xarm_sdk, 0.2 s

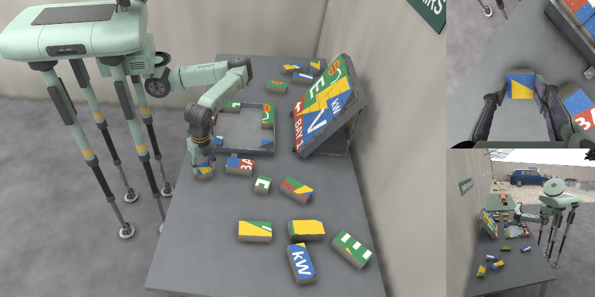R 377 -401 50, 0 0 -100, 90 44 0, 51. Base. Camera 373 -1123 858, 8 70 -71, 99 -13 -2
arm.set_servo_cartesian([377.3, -400.7, 49.6, -179.9, 0.1, 115.9])
arm.set_gripper_position(358)
base.move(0.0, 0.0, 0.0)

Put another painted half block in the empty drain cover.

arm.set_servo_cartesian([377.3, -400.7, 62.5, -179.9, 0.1, 115.9])
arm.set_gripper_position(303)
